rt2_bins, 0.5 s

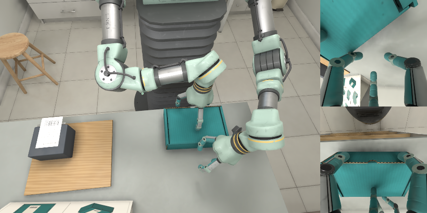R 418 32 75, 8 0 -100, 53 85 5, 127, tips 0 -70 147, 60 35 146, -64 37 146. L 602 40 63, 5 -42 -91, 23 89 -40, 58, tips 0 37 146, 33 -19 147, -32 -19 147. Base. Camera 708 -139 697, -46 5 -89, 10 100 1

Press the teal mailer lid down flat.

0 127 128 136 128 128 128 43 128 128 128 128 128 128 133 125 128 130 128 137 128 128 128 147 128 128 128 127 128 128 128 128 128 128 128 128
